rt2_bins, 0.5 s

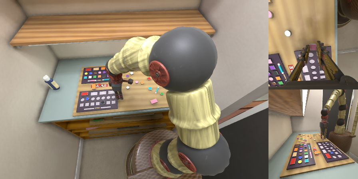R 465 153 73, 1 -1 -100, -96 29 -1, 24. Camera 43 174 776, 52 -15 -84, -28 -96 0

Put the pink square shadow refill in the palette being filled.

0 120 164 120 129 129 148 223
